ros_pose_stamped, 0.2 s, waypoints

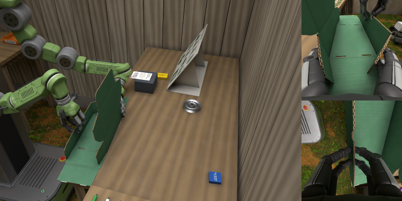R 478 -115 845, 20 0 -98, 98 2 20, 0, tips 18 -8 146, 18 8 147, -18 8 147, -18 -8 147. L 557 72 808, -6 -91 -42, -100 7 0, 126, tips 19 81 143, 18 -76 146, -18 -73 147, -18 75 146. Base. Camera 973 -842 1640, -17 77 -61, 98 21 0
right_pose: {position: {x: 0.4778, y: -0.1148, z: 0.8449}, orientation: {x: 0.696, y: 0.711, z: 0.071, w: 0.073}}
right_gripper: {position: 0.0000}
right_thumb: {thumb_x: 0.0184, thumb_y: -0.0078, thumb_z: 0.1463}
right_index: {index_x: 0.0184, index_y: 0.0082, index_z: 0.1466}
right_middle: {middle_x: -0.0184, middle_y: 0.0083, middle_z: 0.1471}
right_ring: {ring_x: -0.0184, ring_y: -0.0076, ring_z: 0.1465}
left_pose: {position: {x: 0.5572, y: 0.0715, z: 0.8084}, orientation: {x: 0.577, y: -0.615, z: 0.367, w: 0.394}}
left_gripper: {position: 0.1261}
left_thumb: {thumb_x: 0.0187, thumb_y: 0.0814, thumb_z: 0.1432}
left_index: {index_x: 0.0184, index_y: -0.0763, index_z: 0.1456}
left_middle: {middle_x: -0.0184, middle_y: -0.0731, middle_z: 0.1468}
left_ring: {ring_x: -0.0184, ring_y: 0.0747, ring_z: 0.1463}
base: {forward: 0.0000, left: 0.0000, turn_left: 0.000}

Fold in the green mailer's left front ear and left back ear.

right_pose: {position: {x: 0.4782, y: -0.1148, z: 0.8447}, orientation: {x: 0.696, y: 0.711, z: 0.071, w: 0.073}}
right_thumb: {thumb_x: 0.0184, thumb_y: 0.0147, thumb_z: 0.1343}
right_index: {index_x: 0.0184, index_y: -0.0217, index_z: 0.1278}
right_middle: {middle_x: -0.0184, middle_y: -0.0247, middle_z: 0.1261}
right_ring: {ring_x: -0.0184, ring_y: 0.0231, ring_z: 0.1276}
left_pose: {position: {x: 0.5567, y: 0.0715, z: 0.8058}, orientation: {x: 0.577, y: -0.616, z: 0.368, w: 0.391}}
left_gripper: {position: 0.1260}
left_thumb: {thumb_x: 0.0186, thumb_y: 0.0769, thumb_z: 0.1452}
left_index: {index_x: 0.0184, index_y: -0.0755, index_z: 0.1460}
left_middle: {middle_x: -0.0184, middle_y: -0.0722, middle_z: 0.1471}
left_ring: {ring_x: -0.0184, ring_y: 0.0751, ring_z: 0.1461}
